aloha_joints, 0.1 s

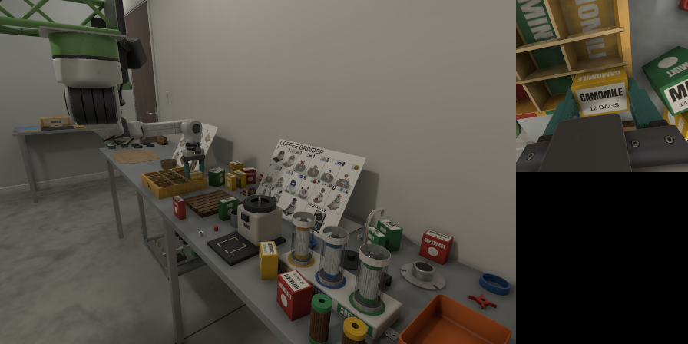R joints -81 69 83 71 -69 -89 -80, 752 370 75, 0 0 -100, 100 1 0, 65. Torso joints 442. Base. Camera 228 -823 483, 58 76 -30, 80 -60 1
[-1.408, 1.213, 1.455, 1.239, -1.197, -1.560, -1.392, 0.69, 0.442, 0.000, 0.000, 0.000]

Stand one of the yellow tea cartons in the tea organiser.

[-1.406, 1.213, 1.455, 1.236, -1.197, -1.561, -1.390, 0.80, 0.442, 0.000, 0.000, 0.000]
